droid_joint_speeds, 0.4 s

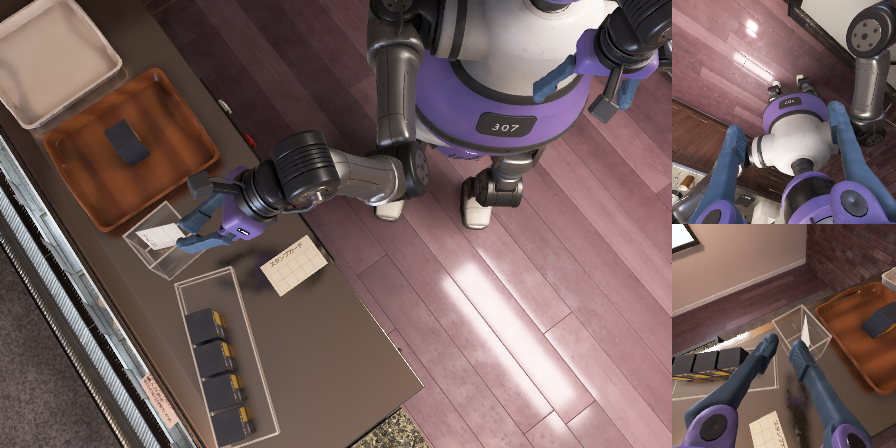R joints 96 -5 28 72 103 97 29, 544 -522 147, 32 -74 -59, -93 -13 -33, 16. L joints 159 0 -106 57 -23 115 -117, 308 -7 191, 0 0 -100, 0 -100 0, 100. Torso joints 300. Camera 718 -308 953, -25 -2 -97, -9 100 0

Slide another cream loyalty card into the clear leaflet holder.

[-0.20, -0.22, -0.15, 0.20, -0.06, -0.08, 0.77, 0.84, 0.00, 0.00, 0.00, 0.01, 0.00, -0.01, 0.00, 0.00, 0.002]
